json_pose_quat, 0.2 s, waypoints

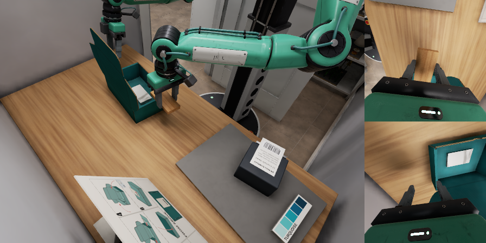R 615 -186 131, 20 14 -97, -7 99 13, 60. L 586 168 137, 0 0 -100, 100 2 0, 49. Base. Camera 849 575 642, -40 -48 -78, -81 58 6
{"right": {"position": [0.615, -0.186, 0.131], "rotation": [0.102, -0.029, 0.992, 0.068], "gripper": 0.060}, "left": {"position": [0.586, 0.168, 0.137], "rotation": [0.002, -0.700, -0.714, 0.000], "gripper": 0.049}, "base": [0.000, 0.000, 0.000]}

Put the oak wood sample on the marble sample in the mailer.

{"right": {"position": [0.615, -0.185, 0.131], "rotation": [0.103, -0.024, 0.992, 0.068]}, "left": {"position": [0.581, 0.109, 0.137], "rotation": [0.003, -0.715, -0.699, 0.001], "gripper": 0.039}, "base": [0.001, 0.000, 0.000]}
